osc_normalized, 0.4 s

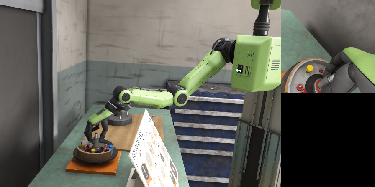R 720 -226 925, 3 1 -100, 98 -18 3, 15, tips 15 33 123, 24 63 125, 5 63 125, -10 44 56. Base. Camera 1133 757 1380, -52 -83 -22, -85 52 6

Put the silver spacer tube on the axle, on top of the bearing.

[0.002, -0.003, -0.031, 0.000, 0.000, 0.000, 1.00, -0.013, -0.083, 0.038, 0.006, 0.046, 0.021, 0.000, 0.037, 0.021, 0.000, 0.000, 0.000, 0.000, 0.000, 0.000]
